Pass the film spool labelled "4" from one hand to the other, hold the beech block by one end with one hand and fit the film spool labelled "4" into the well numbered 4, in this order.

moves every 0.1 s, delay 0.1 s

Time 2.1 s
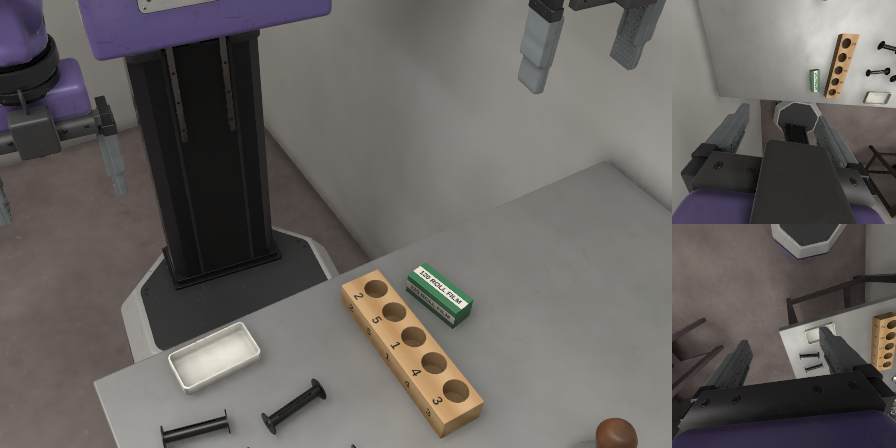C546 R439614369500600500592500539094e364545403 L559590388500600500408500461094e538523468

hold
R501501499500499500500
R502502498500498500500
R505506494500493500500
R510511490500487500460
R514516485500481500460
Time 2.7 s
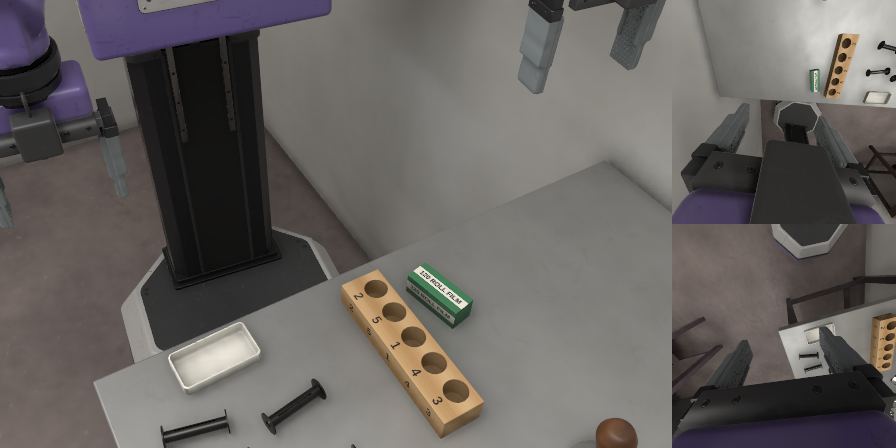C546 R439615368500600500591500541094e364545402 L559590388500600500408500461094e538523468

R518520482500477500465
R520521479500474500500
R521522478500473500500e521515478
R521523478500472499500
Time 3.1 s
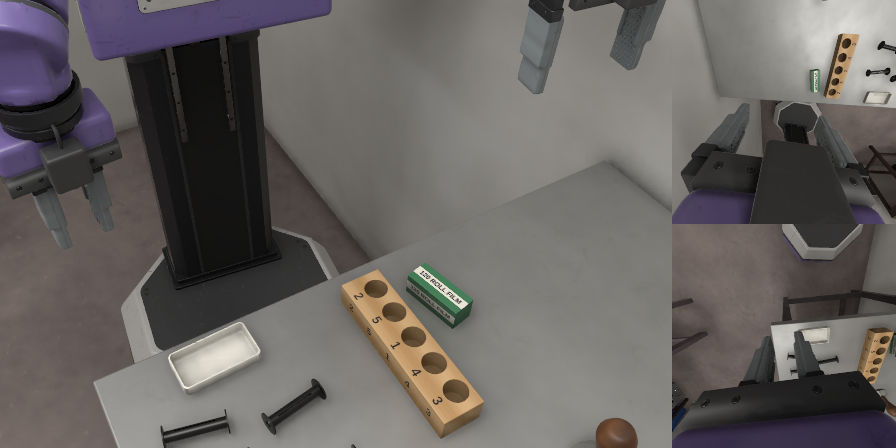C546 R444620363500600500580500560030e370547397 L559590388500600500408500461094e538523468

R521523478499472499500
R521523478499472499500
R521523478499473500500
R521523478499473500500
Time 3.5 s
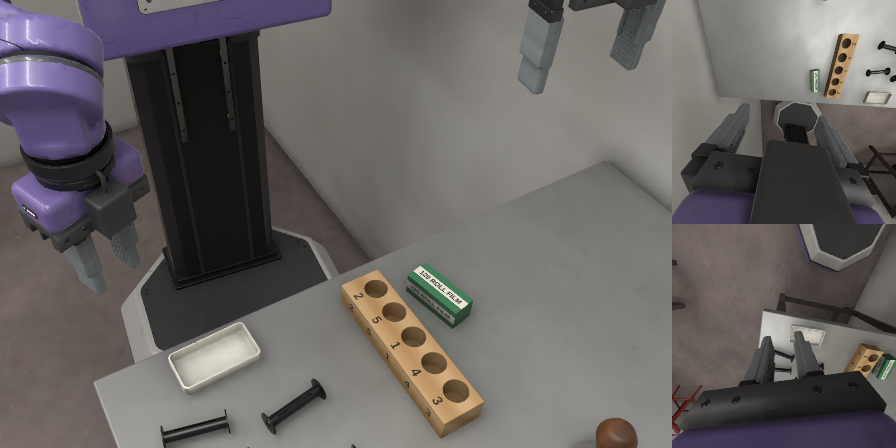C546 R451627356500600500559500581030e377552390 L559590388500600500408500461094e538523468

R521523478499473500500
R521523478500472499500e523522483
R521523477500472499500e523524484
R521523477500472499500e523524486
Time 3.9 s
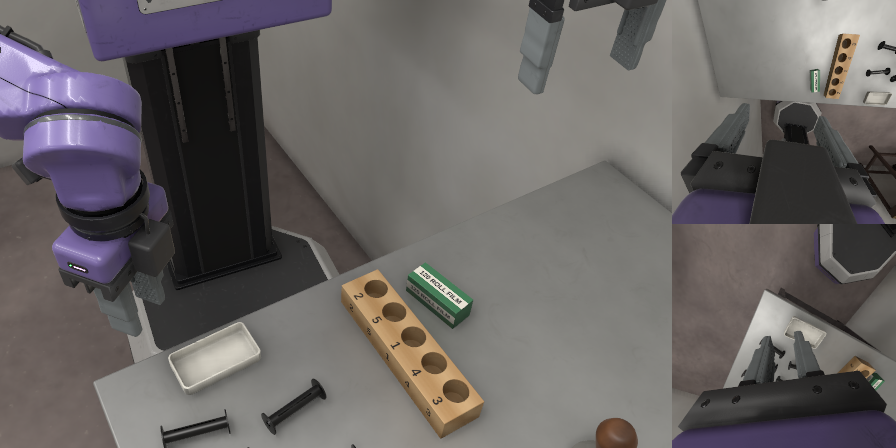C546 R457634349499600500534500594030e385557385 L559590388500600500408500461094e538523468

R521523477499472500500e525525487
R521523478499472500500e525524489
R521523478499473500500
R520522479499474499500
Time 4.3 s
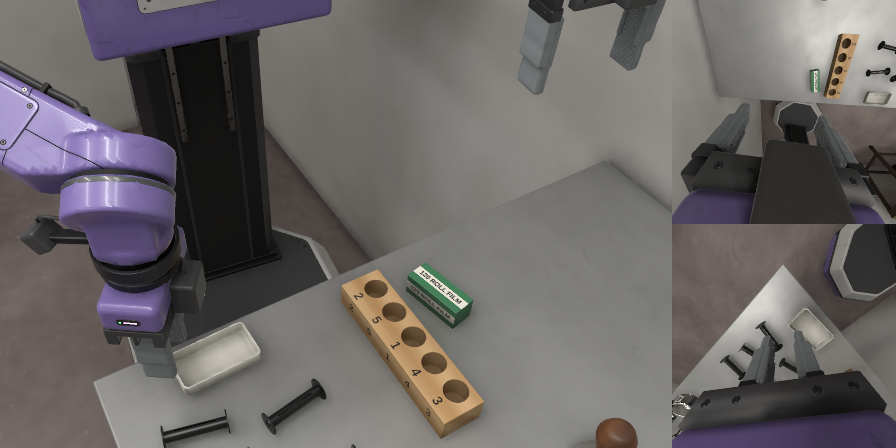C546 R464641342500600501504500600030e393565381 L559590388500600500408500461094e538523468

R518520480499476499500
R515516484499480499500
R510511489499486500500
hold
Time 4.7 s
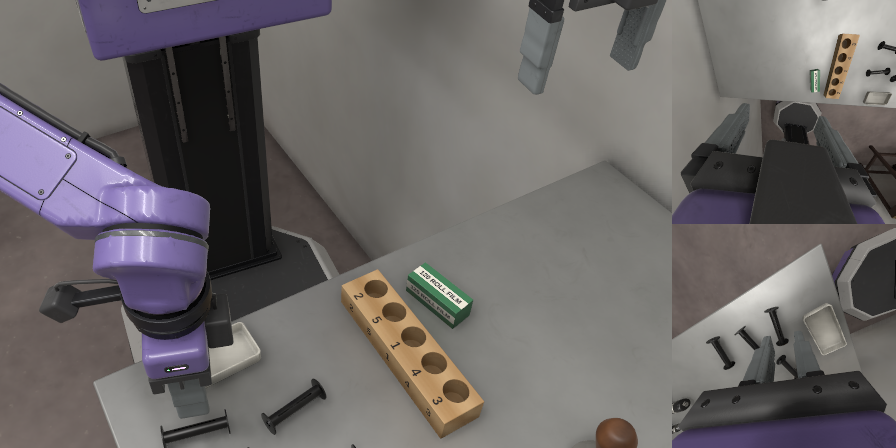C546 R469648336500600500478500598030e400571379 L559590388500600500408500461094e538522468

hold
hold
hold
hold
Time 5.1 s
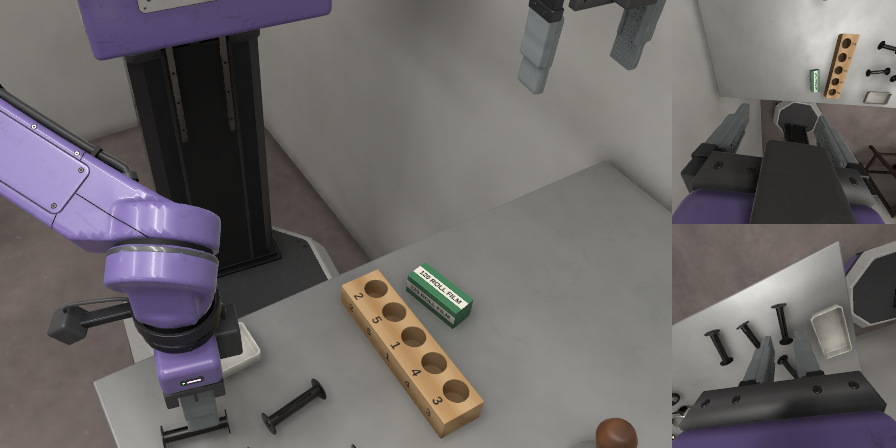C546 R471649335500600500471500596030e402573378 L559590388500600500408500461094e538522468

R500502500
R500506500
R500515500
R500524500
R500530500
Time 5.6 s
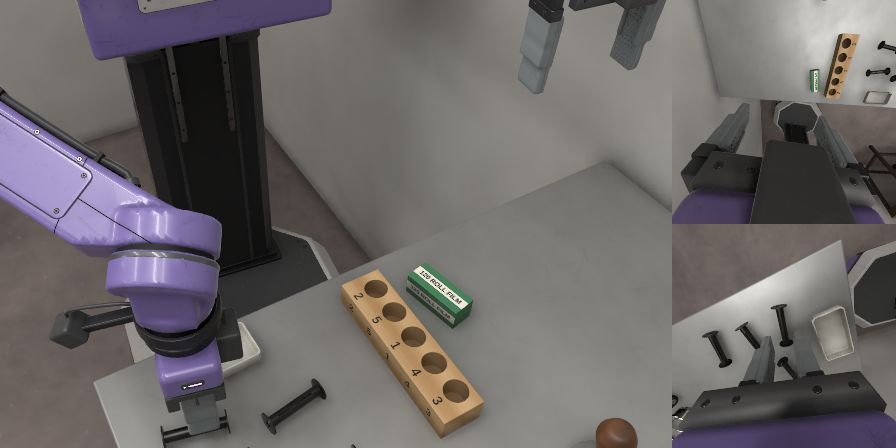C546 R471652335500600499472501596030e403573378 L559590388500600500408500461094e538522468

R500531500e504517498
R500524500
R500516500
R500508500
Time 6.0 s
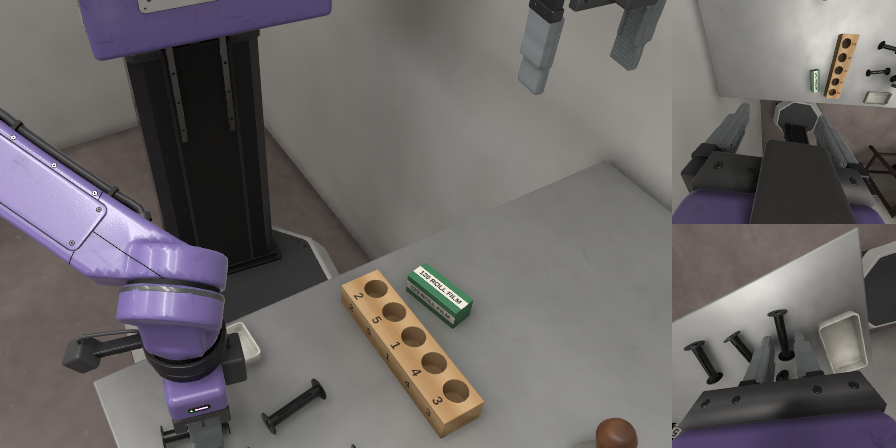C546 R471661335500600500472500596030e404578378 L559590388500600500408500461094e538523468

hold
hold
hold
R500500500500500500471
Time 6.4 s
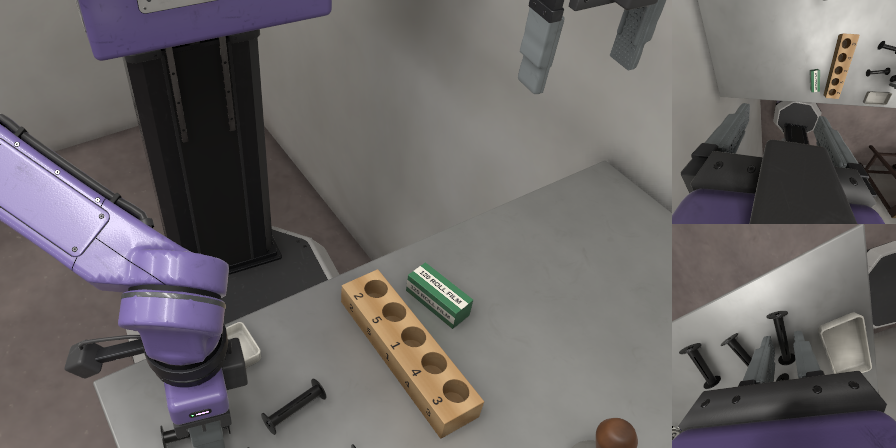C546 R471662335500600499472500596030e404579378 L559590388500600500408500461094e538523468

hold
hold
hold
R500498500
R500494500
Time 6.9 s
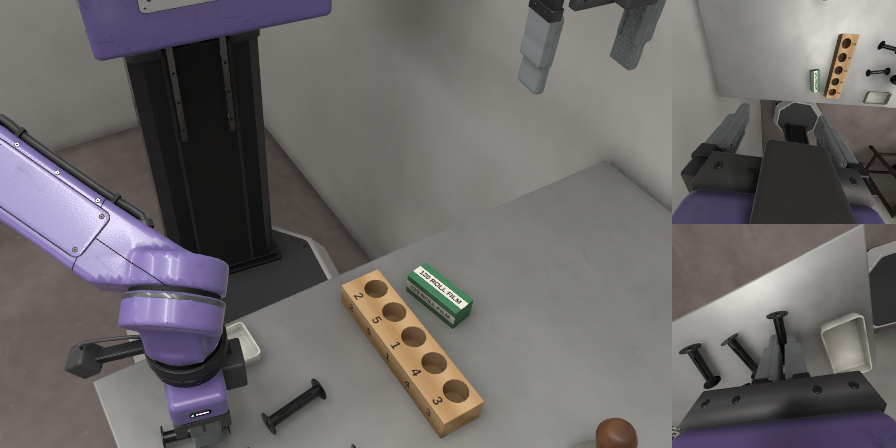C546 R471662335500600499472500596010e404579378 L559590388500600500408500461094e538523468

R500484501
R501471501500499500500
R504464504497496501500 L499500500
R509465507494492503500 L498501500500501500500
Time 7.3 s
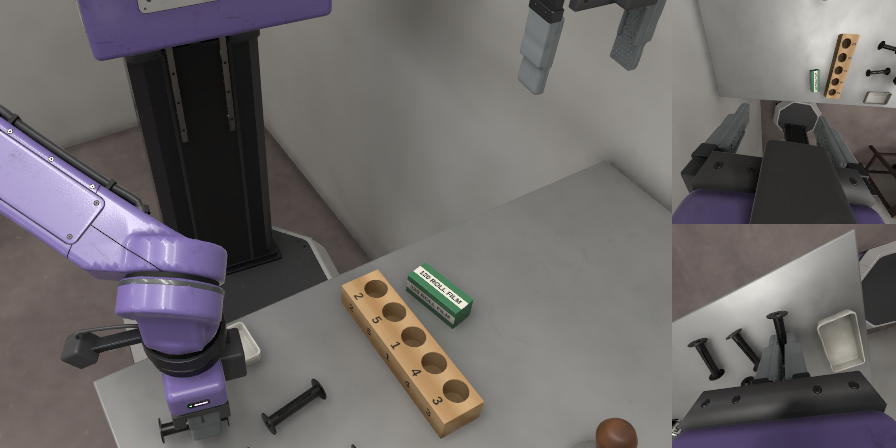C546 R471657335500600499471501596010e404577378 L559590388500600500408500461094e538523468

R515473512490487505500e506482503 L495503497500503501500
R520481515487484507500e512485503 L490507494501506502500
R524487516485481508500 L485510490502509503460
R525490517484480508500 L481513488502512504460
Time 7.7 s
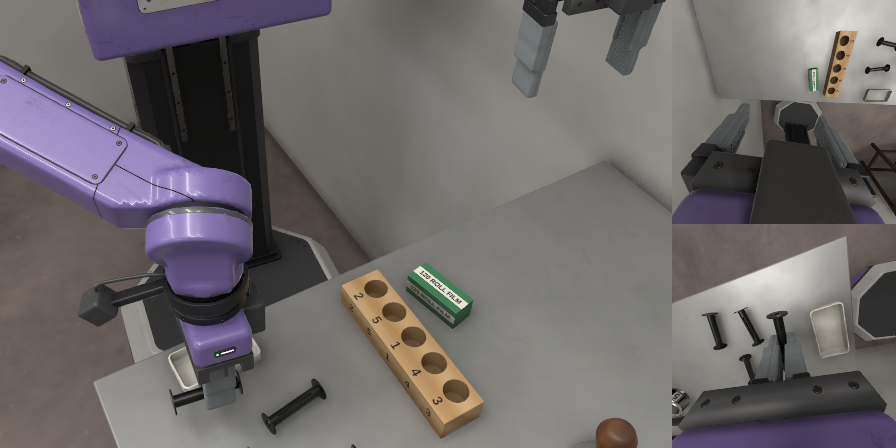C546 R475648338496599489459509591010e405571379 L557591387499600500406499465094e538523468

R526491517484480508500 L478514487502513504460
R526492518484480508500 L477515487502513504500
R526491519483480508500 L477515486502513504500
R526491519483479508500e523489507 L477515486502513504500
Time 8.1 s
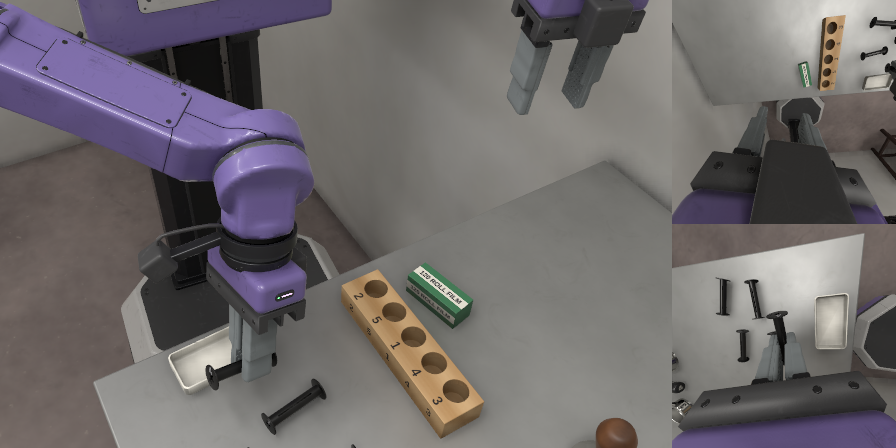C546 R483646344492595470439519577010e411566380 L550596383495600503403496478046e539526463

R526491518483479509500e524490508 L477516486502514504500
R527491518484479509500e525492508 L477515486502514504500
R528491518484480508500e525492509 L477515486502514504500
R528491519484480508500 L477515486502513504500
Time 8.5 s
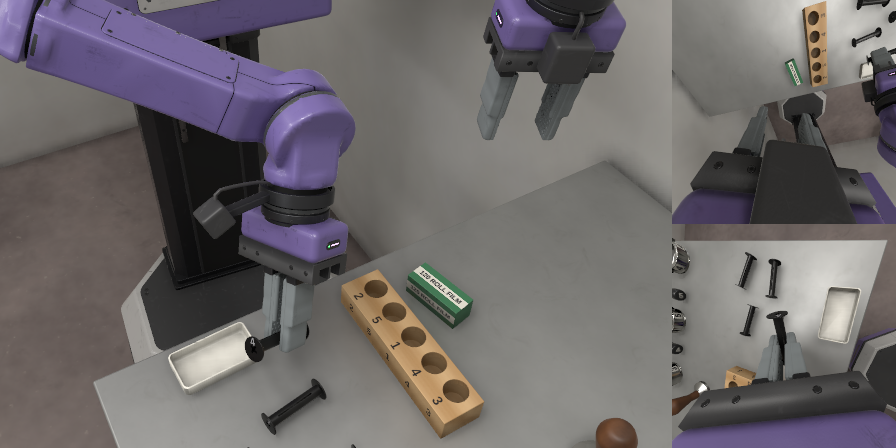C546 R492643349492587452422524557010e418563383 L543600378492599507401492492046e539529457

R528491519483480508500 L477515486502513504500
R528490519483479508500 L477515486502513504500
R528490519483479508500 L477515486502514504500
R528490520484479508500e524496512 L477515487502514504500
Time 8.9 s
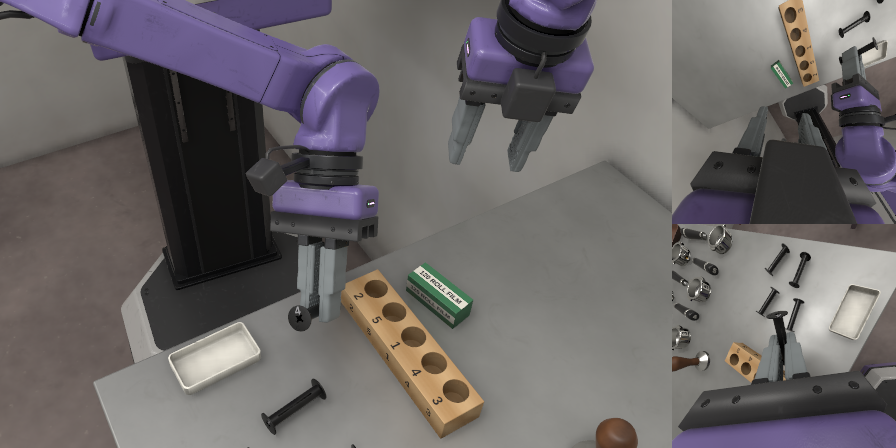C546 R500640355497577436410525535010e426560386 L536605374489599511401488506046e538534451

R529490520484479508500e524498512 L477515487502514504500
R529490520484480508500e523498513 L477515487502513504500
R529490520483480508500e523497514 L478515486502513505500
R529490521483480508500e523497515 L477515486502513505500
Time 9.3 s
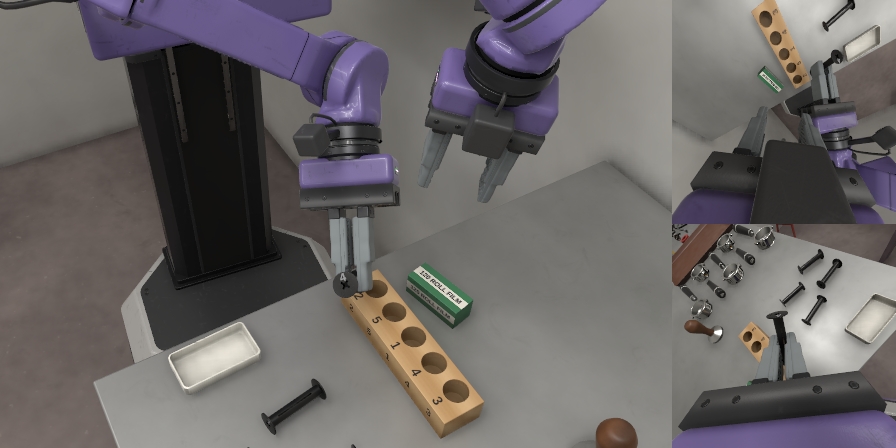C546 R509637361506565424403521510010e433558390 L529610370486598515403483520046e536540445

R528490520484480508500e520497514 L479514487502513504500
R526491519486482507500e518498513 L480513488502512503500
R520493515489486505500e513499510 L485510491502509502500
R514495510493490503500 L489507494501506502500
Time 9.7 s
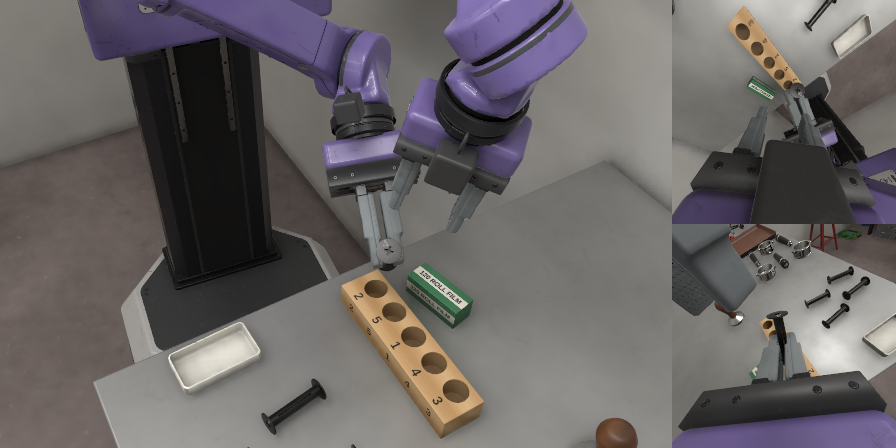C546 R518634367518552417402512487010e440558395 L523614366485597520408479533046e533547438

R507497505496495502500
hold
R501499501
hold
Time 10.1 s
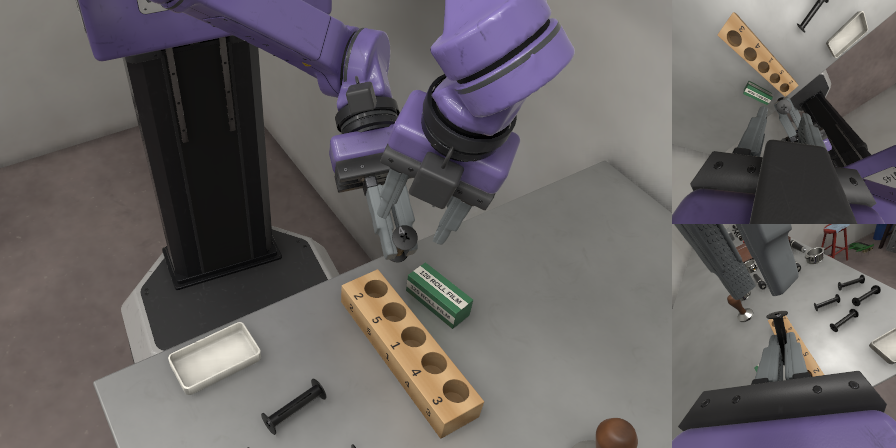C546 R520633369522549416402509480010e442557397 L521615365484596521410477536046e532550436

hold
R500500500 L500502500
L499506501
L498514503
L496522504
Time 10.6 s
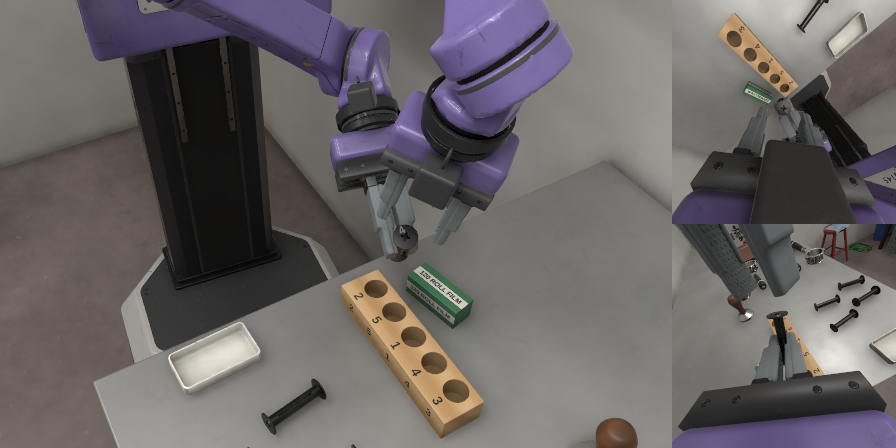C546 R520633369522549415402509480010e443557397 L521616365484596521410477536046e532550436

L495526505
L495526505
L497519504
L498512502
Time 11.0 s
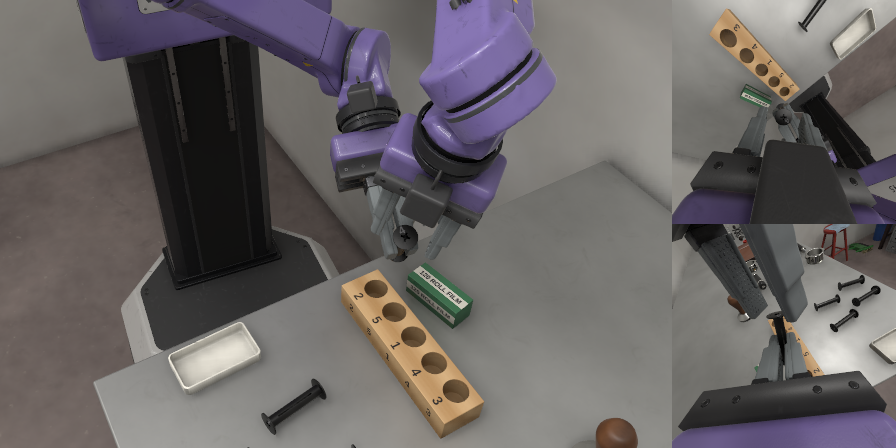C546 R520633369522549415402509480010e443557397 L520623366484596521409477536046e532551436

hold
hold
hold
hold
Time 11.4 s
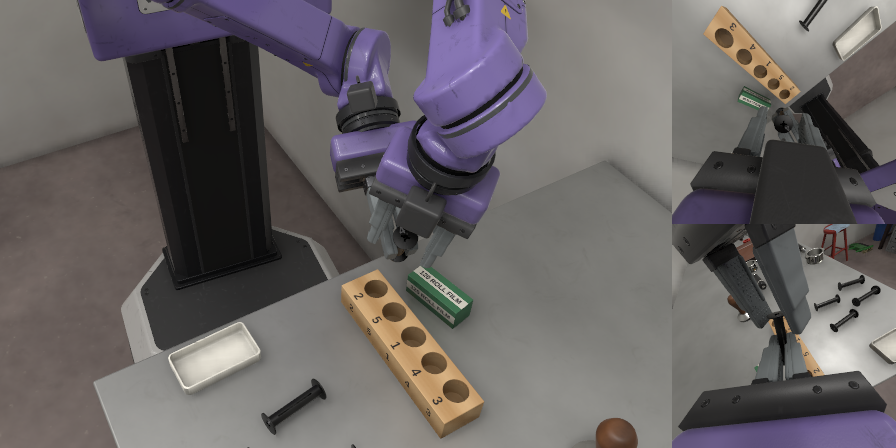C546 R520633369522549415402509480010e443557397 L519626366484596521409477536046e533551436

L500500501501500500460
L500500501501500500460
L500500500500500500460
L500500500500500500490
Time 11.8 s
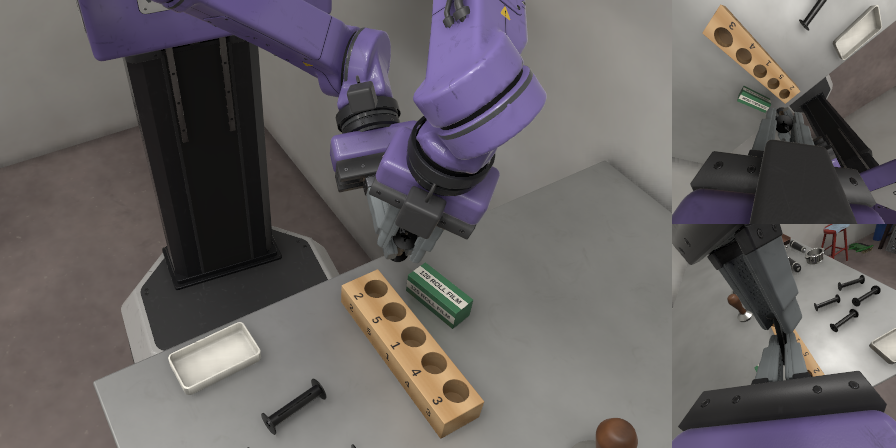C546 R520633369522549416402509480010e443557397 L519626366484596521410477536024e533551436

L500500500500500500490
L500500500500500500490
hold
hold
hold
hold
R500500500500500500530
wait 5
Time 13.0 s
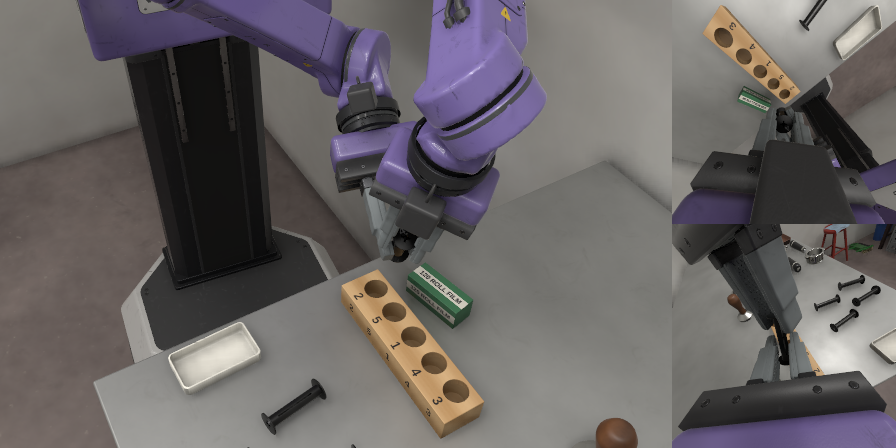C546 R520633369522549415402509480034e443558397 L519626366484596521410477536024e533551436

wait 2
R499498503
R498496507
R496491515
R494486524
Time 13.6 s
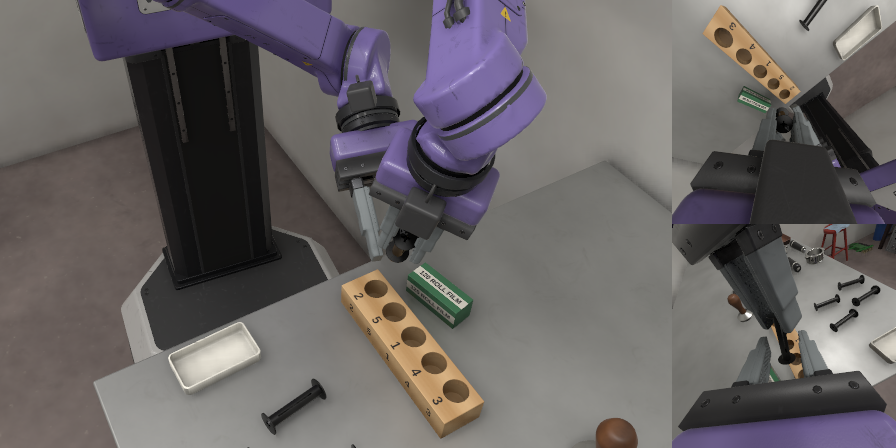C546 R520633370522549416402509480040e442557397 L519626366484596521410477536024e533551436

R492488528501498501500e496487504 L501499498498500500500
R491495524503496502500 L503500494494501500500
R490509517507493505500 L507500487488501499500
R488522511511489507500 L511502480482501499500
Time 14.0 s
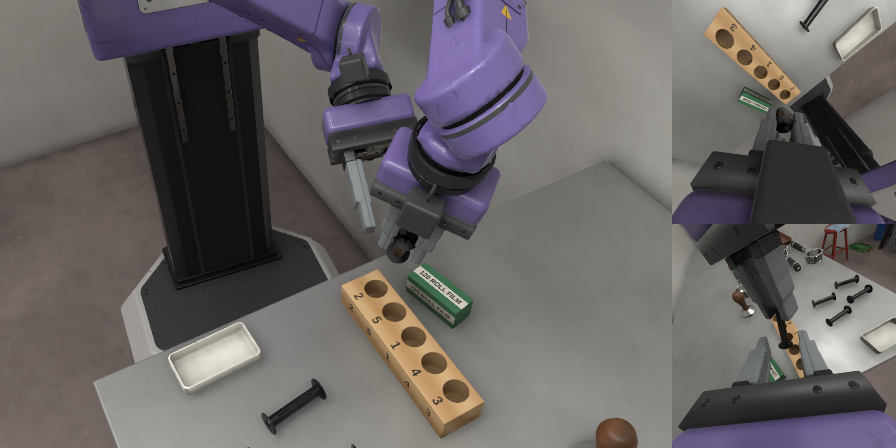C546 R518629377523550416403509478040e442553398 L520626366484597520410478536024e533551436

R487532508515486510525 L514501474477501499500
R485537507517484511500e471515475 L516501471474501500500
R485538507517484511500e470518475 L516502470473501499500
R485537507517484511500e471519477 L516505471474502499500
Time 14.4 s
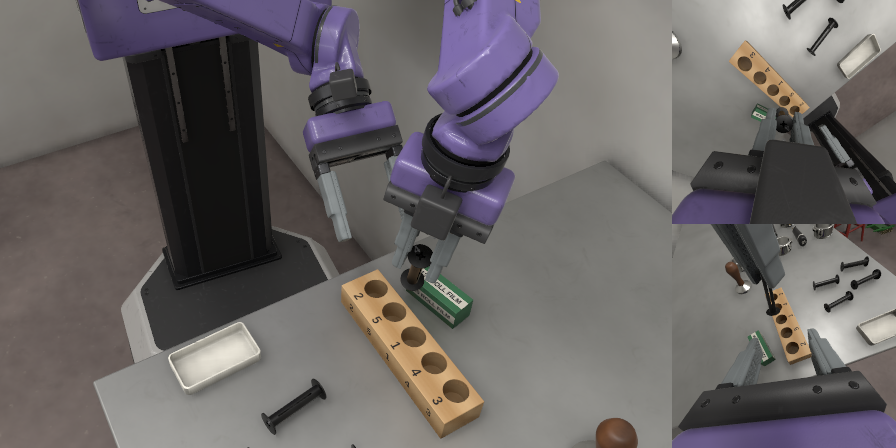C546 R514637380528562427406504467065e435555393 L523627359485599499410486541024e536547439

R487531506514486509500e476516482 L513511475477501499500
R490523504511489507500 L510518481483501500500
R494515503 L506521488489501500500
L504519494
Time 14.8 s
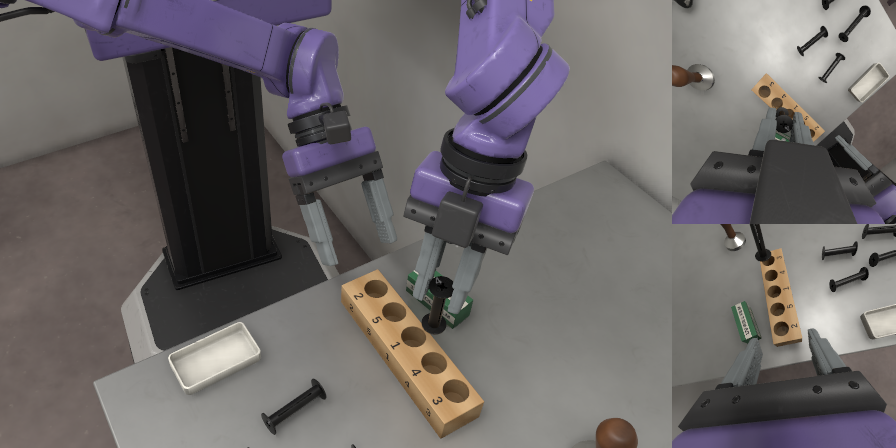C546 R510648382531576443412500453065e428560387 L528629351486596475410498544024e539545442

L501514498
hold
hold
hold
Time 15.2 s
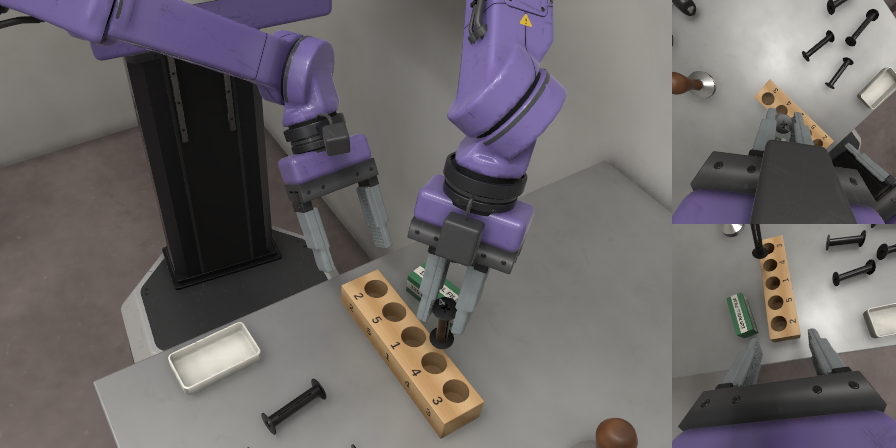C546 R509650382531578446413500451065e427561386 L528634349485594471411500545024e541547441

hold
R501502499 L500501500497500501500
R502504497 L500503500494500503500
R504511492 L500505499489500506500
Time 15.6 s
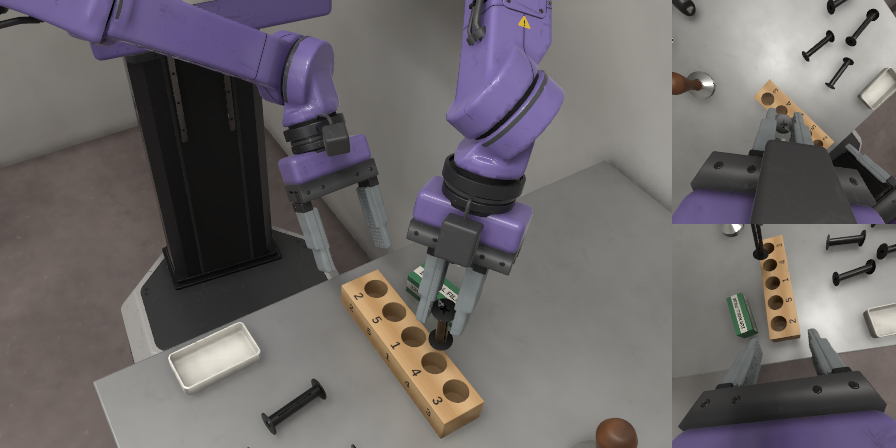C546 R509650382531578446413500451065e427561386 L528635349485594470411500545024e541547441

R506517488 L500507499486500508500
R508521485 L500508500487500507500
R508522485e504519496 L500509500
R506517489500499500500e503516497 L500509500
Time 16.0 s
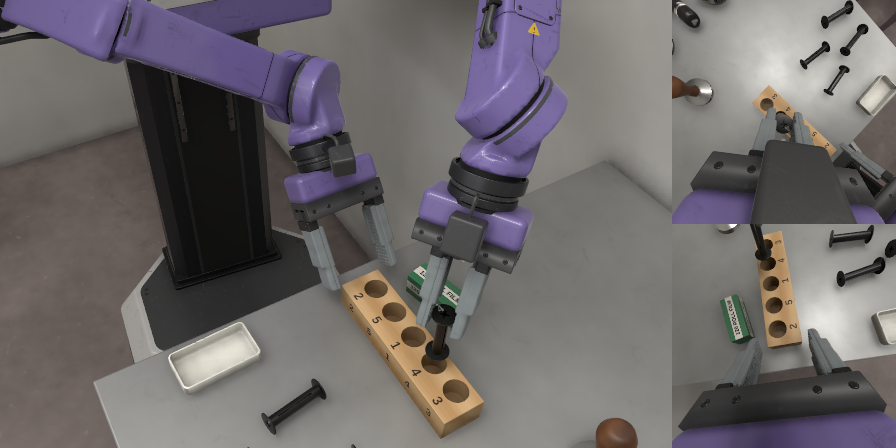C546 R511655379531578446413500451065e428564386 L528637349479588458411500545024e546547444

R503511493 L499509500
hold
R501502499
hold
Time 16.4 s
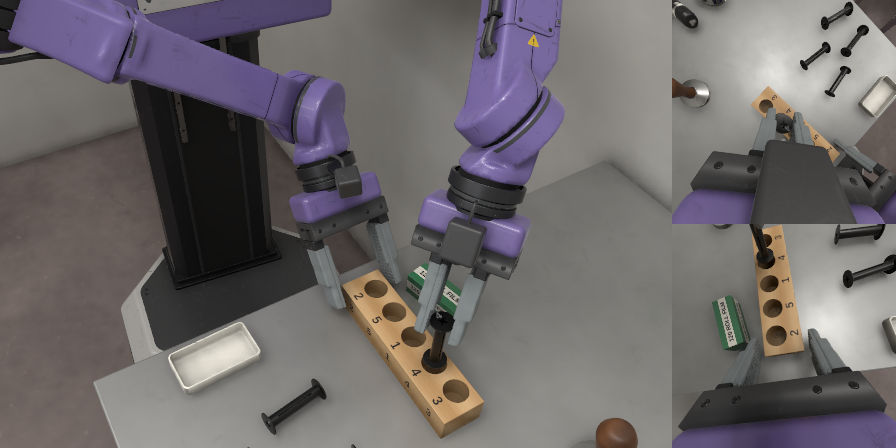C546 R512658376531578446413500450065e429568385 L528640349478587456411500545024e548548445

hold
hold
R500500500500500500460
R500500500500500500460 L500500500
R500499500500500500460
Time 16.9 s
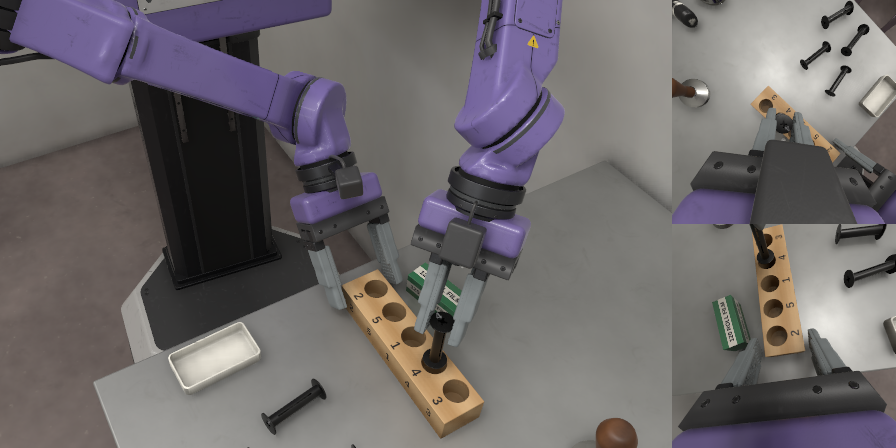C546 R513658376531578446413500450054e429569385 L528640349478587456411500545024e548548445

R500499500500500500490
R500499500500500500490
R500500500500500500490
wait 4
L500502500
L500503500
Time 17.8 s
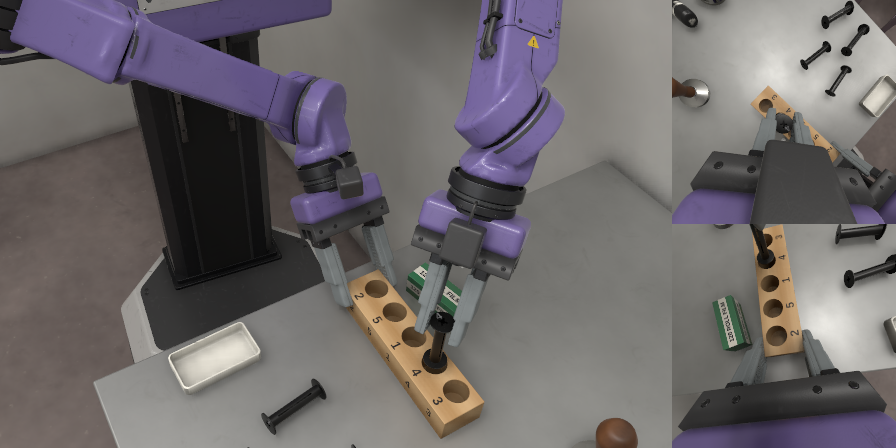C546 R513658376531578446413500450050e429569385 L528640349478587456411500545024e548548445

L500505500
L500505500
L500506500
L500506500
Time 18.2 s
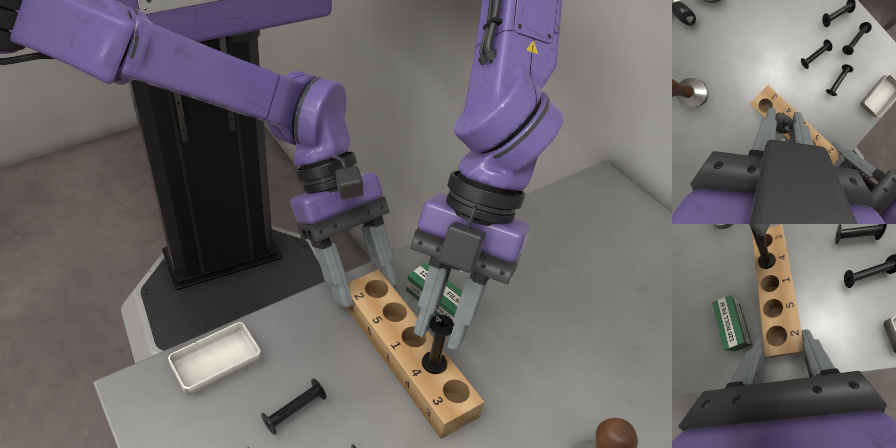C546 R513658376531578446413500450050e429569385 L528641349478587456411500545024e548549444

L500509500
L500511500
L500513500
L500514500
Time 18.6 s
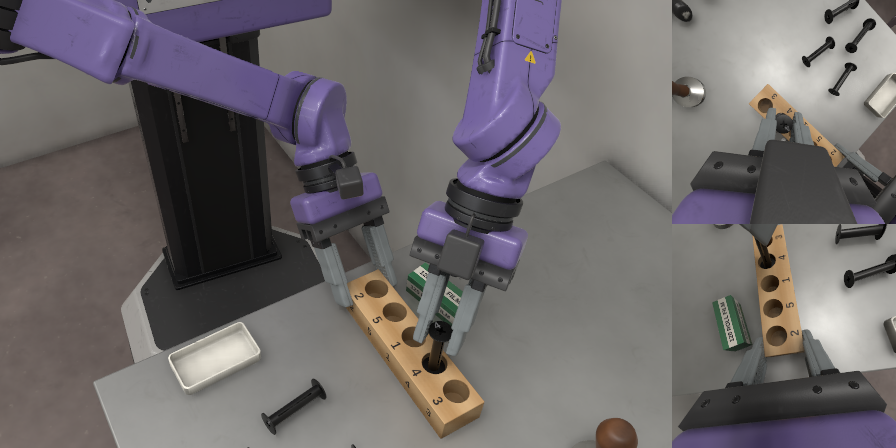C546 R513658376531578446413500450050e429569385 L528644349478587456411500545024e548550443

L500512500
L500509500
hold
hold
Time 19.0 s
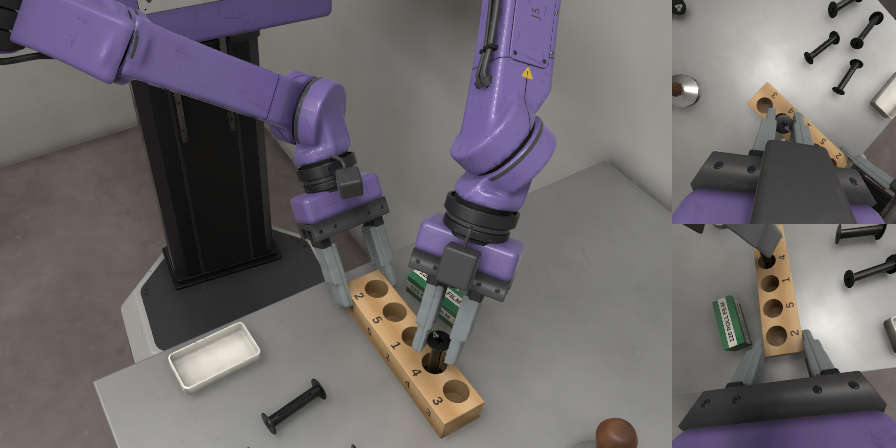C546 R513658376531578446413500450050e429569385 L528648349478587456411500545024e549552442

hold
hold
L500501500500500500522
hold
hold
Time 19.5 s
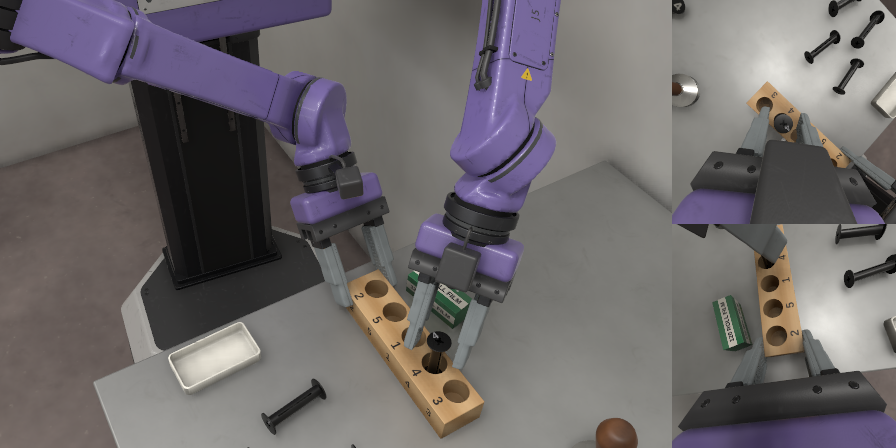C546 R513658376531578446413500450050e429569385 L528648349478587456411500545046e549553442

hold
R499499500500500500515 L500499501
L501495503
L502488505
R499497502 L505471510
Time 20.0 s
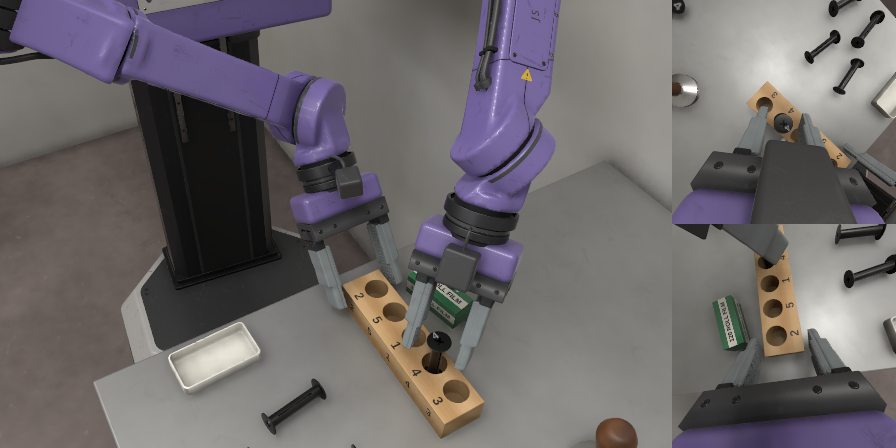C546 R513658376531578446413500450065e429569385 L528648349478587456411500545046e549552442

R497492506 L506453513
R493482513 L506439512
R489470519 L504435509
R487455524e485468505 L502449505
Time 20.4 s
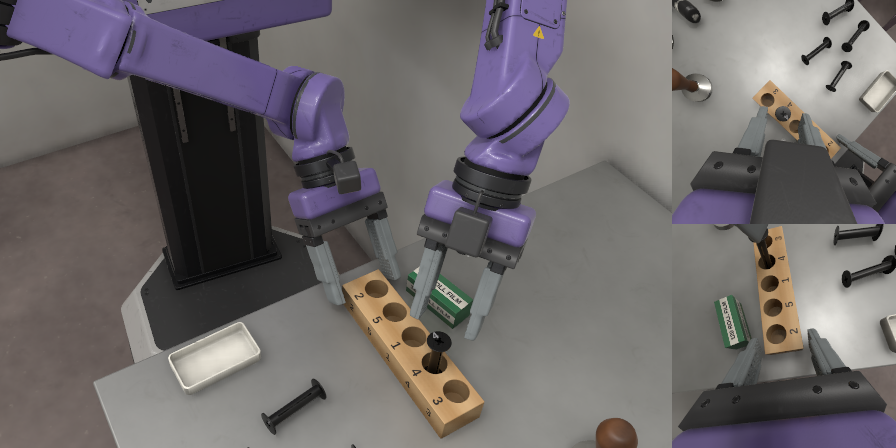C546 R512657377531578446413500450065e428567385 L530637352478587456411500545046e550545448

R485445526e481463507 L500468502
R488450522 L500485500
R491462515
R495479508
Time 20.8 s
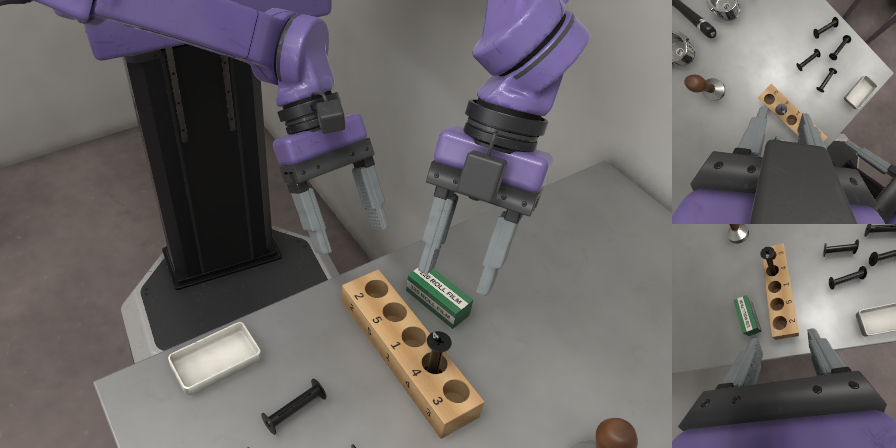C546 R508642385532578446413500450065e423556387 L531624353478587456411500545046e549539453

R498490504
hold
hold
hold
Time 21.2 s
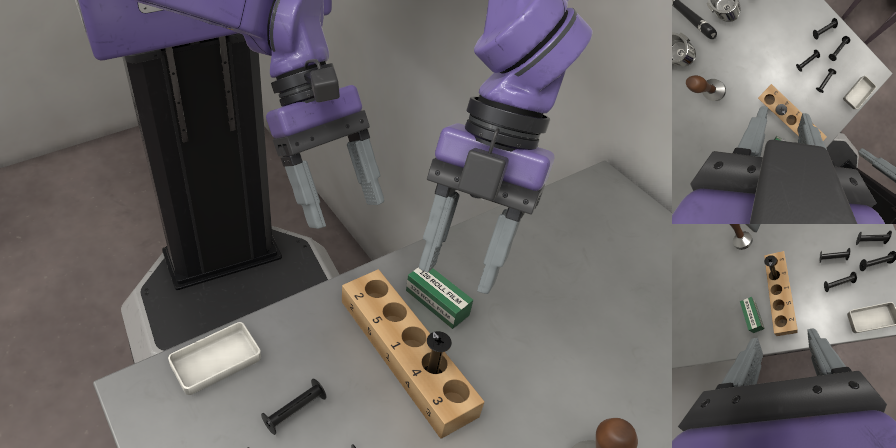C546 R506637387531578446413500450065e422553388 L531623353478587456411500545046e549539453

hold
hold
hold
hold
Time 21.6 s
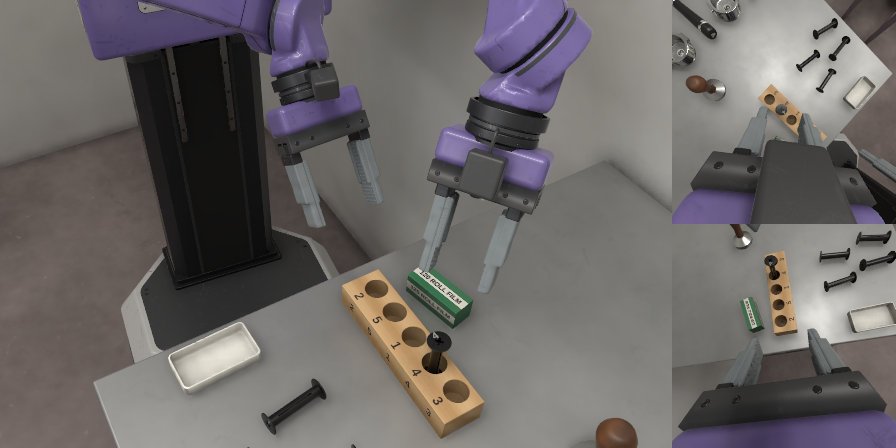C546 R506637387531578446413500450065e422553388 L531623353478587456411500545046e549539453

hold
hold
hold
